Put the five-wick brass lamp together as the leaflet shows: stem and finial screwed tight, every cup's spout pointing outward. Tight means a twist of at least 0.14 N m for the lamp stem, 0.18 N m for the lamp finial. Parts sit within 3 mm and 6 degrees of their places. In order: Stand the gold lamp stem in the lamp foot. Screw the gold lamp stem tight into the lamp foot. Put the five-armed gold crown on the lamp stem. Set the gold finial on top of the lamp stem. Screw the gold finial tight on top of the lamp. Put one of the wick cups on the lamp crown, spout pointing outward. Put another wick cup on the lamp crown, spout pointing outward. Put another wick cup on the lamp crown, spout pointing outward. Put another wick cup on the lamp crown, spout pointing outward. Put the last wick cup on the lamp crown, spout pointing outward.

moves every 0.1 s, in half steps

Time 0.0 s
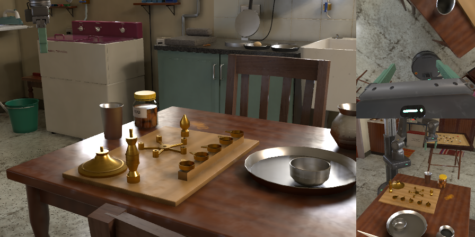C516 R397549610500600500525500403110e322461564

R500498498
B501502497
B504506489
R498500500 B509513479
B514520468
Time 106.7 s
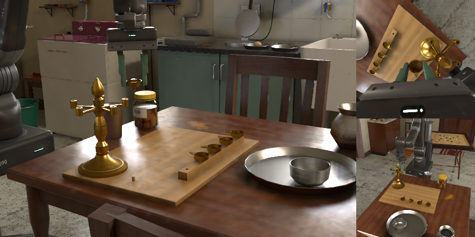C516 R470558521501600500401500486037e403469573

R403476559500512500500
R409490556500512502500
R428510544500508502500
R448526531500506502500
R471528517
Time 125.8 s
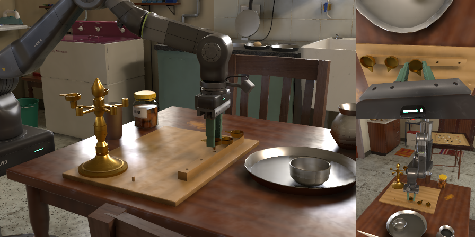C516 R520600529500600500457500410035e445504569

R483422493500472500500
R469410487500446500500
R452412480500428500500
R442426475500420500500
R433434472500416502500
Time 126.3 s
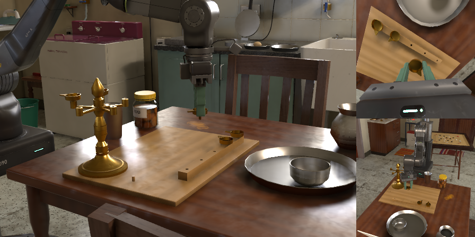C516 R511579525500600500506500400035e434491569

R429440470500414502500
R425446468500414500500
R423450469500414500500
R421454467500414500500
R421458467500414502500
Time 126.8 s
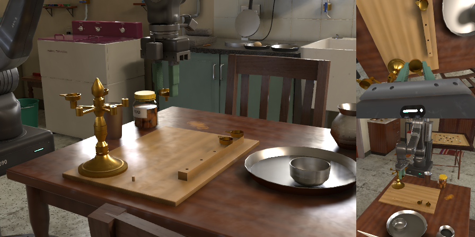C516 R489564516500600500581500442035e418479568

R419462465498414502500
R417466465498416500500
R415474465500416500500
R417484465500420500500
R429502470500436500500
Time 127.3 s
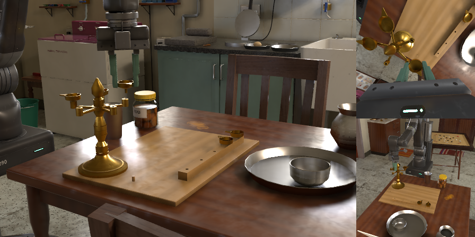C516 R467557507501600500599499514035e404471568

R446516477500456500500
R469522489500476502500
R488518497
R498510502
R498504502
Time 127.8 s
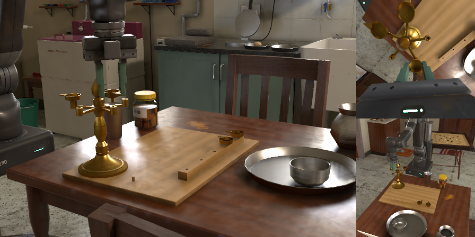C516 R462562505500600500596500528035e401470566

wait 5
R500498502
hold
hold
R498500502
hold
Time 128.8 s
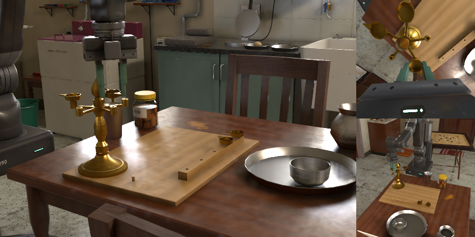C516 R462562505500600500596500528035e401470566

hold
R500502500
R500506500
R498508500
R498508500500498498500
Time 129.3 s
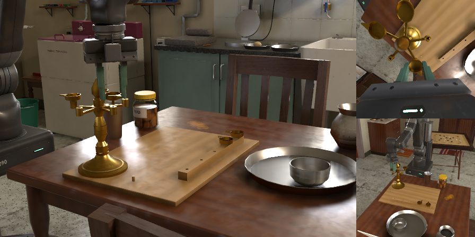C516 R462563505500600500596500528035e402470566

R498508500
R498508500
R498508502
R498508502498498500500
R500508502
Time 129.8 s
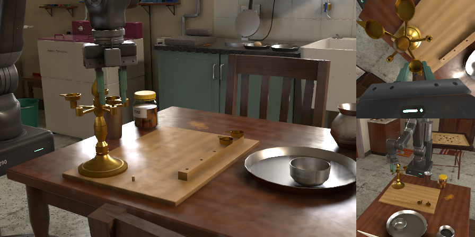C516 R462566505500600500596500530035e402471566

R500508502
hold
hold
R498500502502500500520
hold
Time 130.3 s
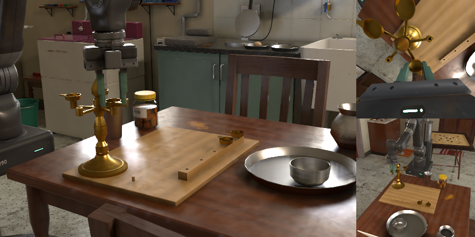C516 R462567505500600500595500530035e403471565

R498500502500500500500
hold
hold
hold
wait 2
R498484500
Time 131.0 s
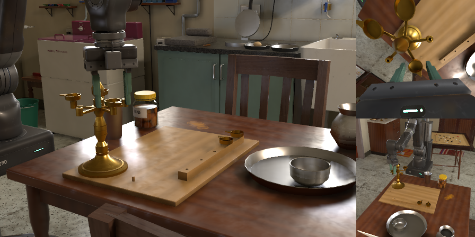C516 R462567505500600500595500530055e403471566

R502470504
R526462518500498500500
R555464533500494500500
R581480549500492500500
R593500558500490500500
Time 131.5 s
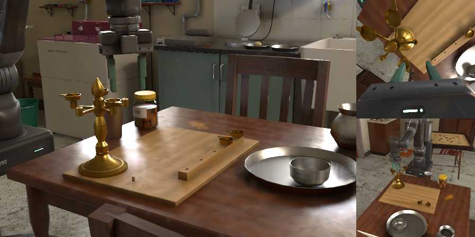C516 R470560509500600500595500533055e406472568

R598514562500490500500
R598522560500490500500
R596528560500488498500
R596534560500488498500
R593540558502490498500
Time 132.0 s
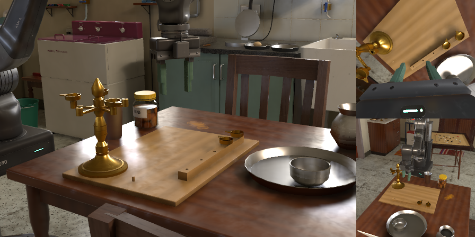C516 R500566527500600499590500543055e423481572

R591546556502490500500
R587552553500488500500
R583560551500488498500
R572570546500490498500
R559576537500490498500
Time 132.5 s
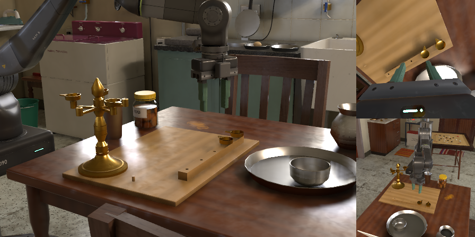C516 R523582540499600500586501552055e441497576

R540574525500492498500
R523564512
R508546505
R500528502
R496510500
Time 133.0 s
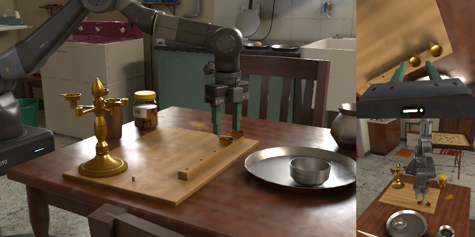C516 R530597544500600500584500555055e449507577

hold
hold
hold
R498500500
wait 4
R498496498
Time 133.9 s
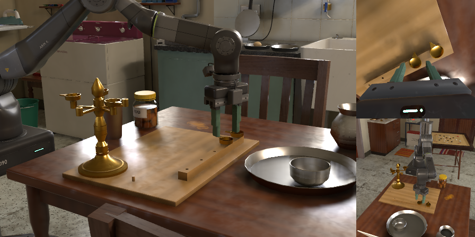C516 R530598544500600500584500555055e449507577

R498496496
hold
hold
R496498500500498500500
hold
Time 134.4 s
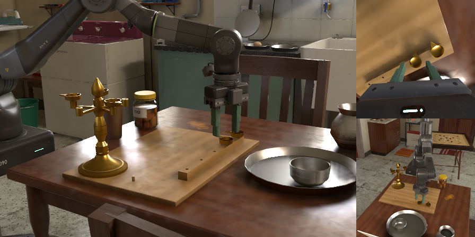C516 R529598544500600500583500555055e449507577

R498500500
R498512500500502500500
R498526500500504500500
R498530498
R498522498
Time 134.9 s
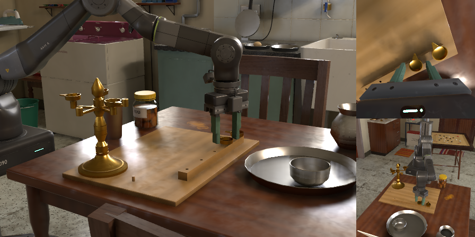C516 R530603544500600500584500554055e450509577

R498510500
hold
hold
R498498498500500500460
R498498498500500500460
R498498500500500500460
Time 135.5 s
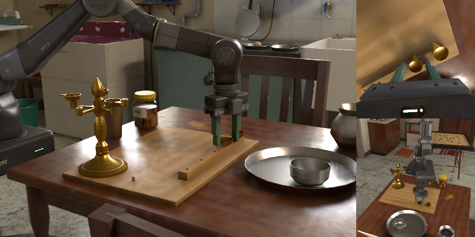C516 R530604544500600500584500554042e450510577

R498498500500500500460
R498498500500500500490
R496498498502500498490
R496498500502500498490
R498498500500500500500
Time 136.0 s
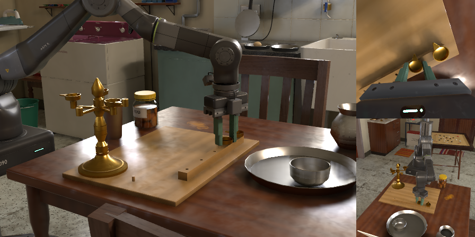C516 R529604544500600500584499554037e450509577

hold
hold
hold
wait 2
R498488498
R498476498
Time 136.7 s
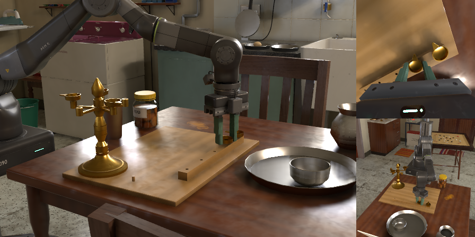C516 R530603544500600500584500554037e450509577

R498458500
R494440501500504500500
R479418494500522500500
R461406487500546500500
R440406479500564500500
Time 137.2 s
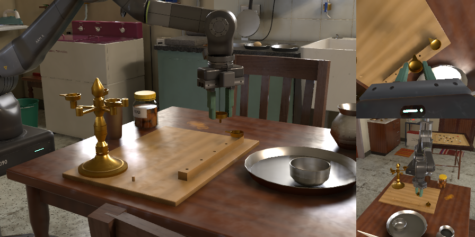C516 R524584542500600500594500533037e443500577

R423414473500574500500
R411424468500578500500
R405432468500578502500
R401440467500578502500
R399446465500578500500
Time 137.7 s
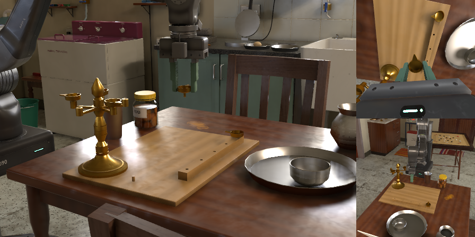C516 R500565534500600500592500462037e423480576

R395454465500580500500
R393460465502578502500
R395468465502574502500
R401480465500570502500
R417500471500554502500
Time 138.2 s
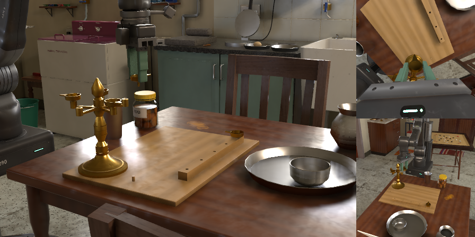C516 R472557525500600500547500412037e403468576

R438516479500536500500
R467522489498518500500
R488520497
R498512502
R498504502
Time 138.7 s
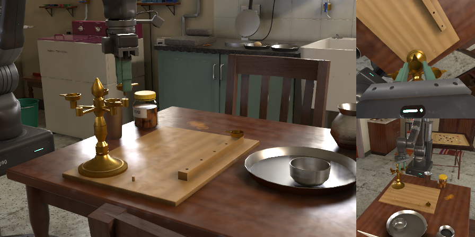C516 R467562523500600500536500407037e399467575

hold
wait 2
R500500500
R498504500
R498508500
R498508502
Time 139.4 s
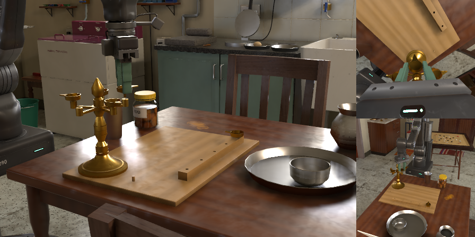C516 R467563523500600500536500407037e399467575

R498508502500498500500
R498508500
R498508500
R498508502
R498508502
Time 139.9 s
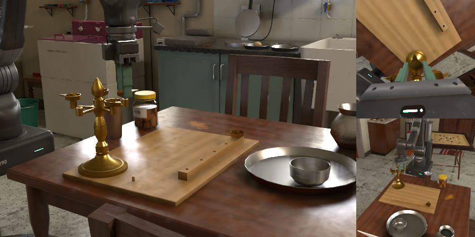C516 R467566523500600500537500407037e400468575

R498508500
R498506500500498500500
hold
hold
R498500502500500500517
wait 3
R498500500
hold
hold
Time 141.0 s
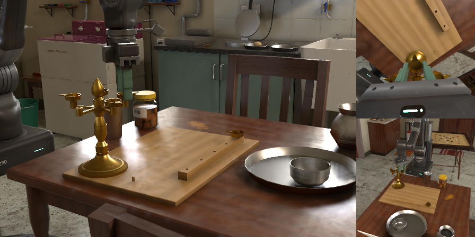C516 R467567523500600500538500408037e401468574

hold
hold
hold
hold
hold
R498484502
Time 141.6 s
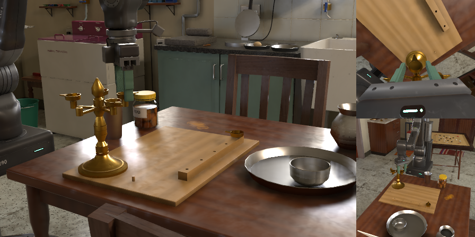C516 R467567523500600500538500408054e401468574

R502470504500502500500
R527462516500506500500
R557468531500512500500
R584486545500520500500
R597504550500524500500
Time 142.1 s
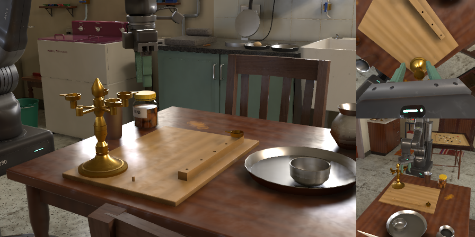C516 R481560530499600500527500404054e405469576

R601518553500526500500
R601526553500528498500
R599532552502528498500
R599536550502528498500
R597540550500528498500
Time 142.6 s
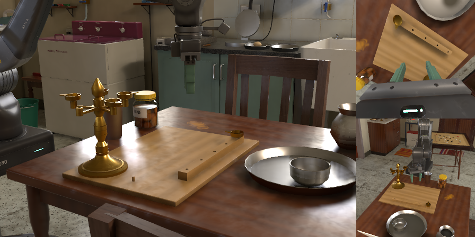C516 R506568542499600500504500400054e425481579

R595544550500528498500
R593552548500528498500
R588558546502526498500
R580564541502526498500
R569568536500524498500
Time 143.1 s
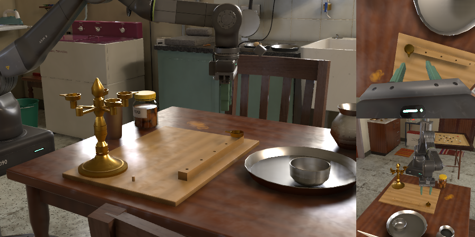C516 R533585555500600500476500403054e445501583

R550568526500518498500
R529562513500512498500
R510544505
R500528502
R498510500
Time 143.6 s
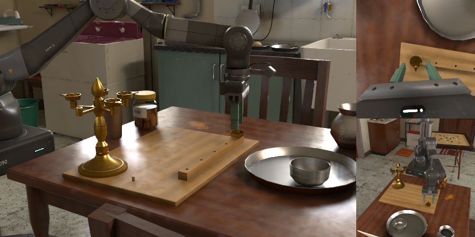C516 R538597558500600500469500405054e453512585

R498502498
R498498498500502500500
hold
hold
R498514500500510500500
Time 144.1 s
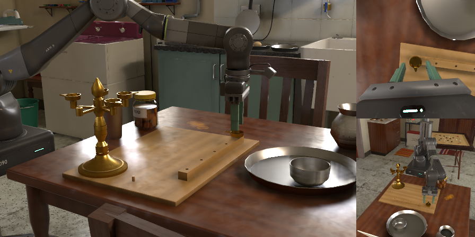C516 R539598558500600500467500405054e453512585

R498526498500518500500
R498530498500512500500
R498522498
R498512500
hold
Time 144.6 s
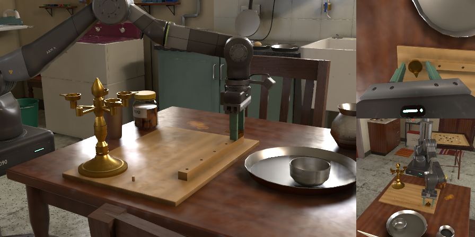C516 R539604558500600500461500408054e455515584

hold
R498496500500500500460
R498496500500500500460
R498498500500500500460
hold
R496498500500500498460
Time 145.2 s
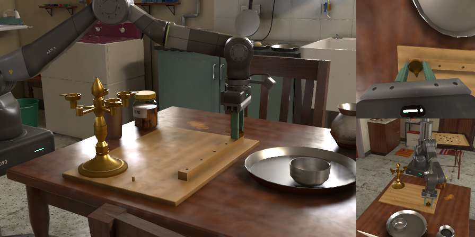C516 R539604558500600500461500408037e455515584

R496498498500500498490
R498498498500500500490
R498498500502500500490
R498498500
R498498500500500500500
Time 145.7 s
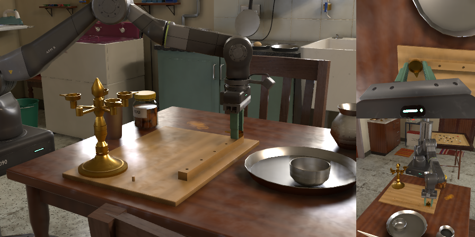C516 R539604558500600500461500408037e454515584

hold
hold
hold
R498488498
R498476498
R496454498
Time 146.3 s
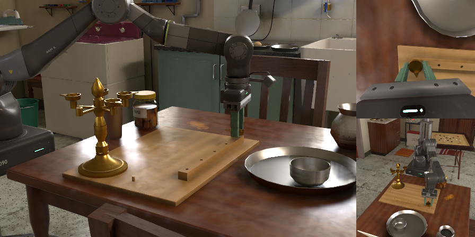C516 R539602558500600500461500408037e454514584

R494436497500498500500
R480418478500490500500
R462410455500478500500
R442414437500468500500
R430426430500460500500
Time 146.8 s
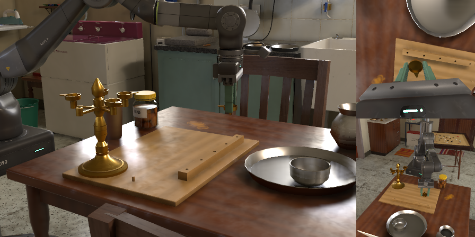C516 R531582550500600500475500403037e446502581

R423436426500458500500
R417440427500458502500
R412444429500458502500
R408448432500458500500
R404454434498458500500
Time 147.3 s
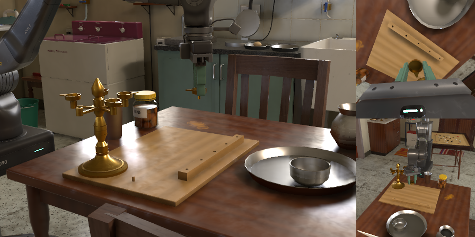C516 R509566531501600501514501401037e429486573

R402456436498458500500
R398460441500458502500
R397464443500458502500
R393468447498458500500
R389470451498458500500
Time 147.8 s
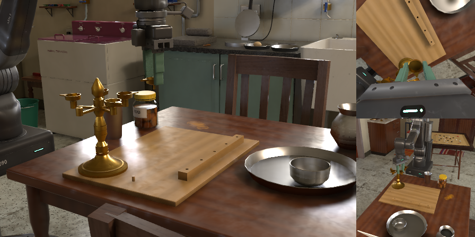C516 R485557516500600500548500412037e410473569

R386476456500458502500
R386484460500458502500
R385496466500460500500
R389508472498464500500
R412524482498472502500
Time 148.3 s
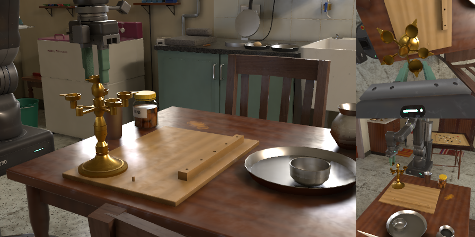C516 R451554505501600500579500439037e392465570

R441538491500482502500
R470538497
R490526499500498500500
R498514502
hold
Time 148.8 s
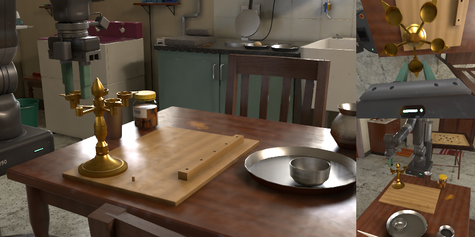C516 R443562503500600500584500446037e390465569

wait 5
R500498502
hold
hold
hold
R498502502
R498506502
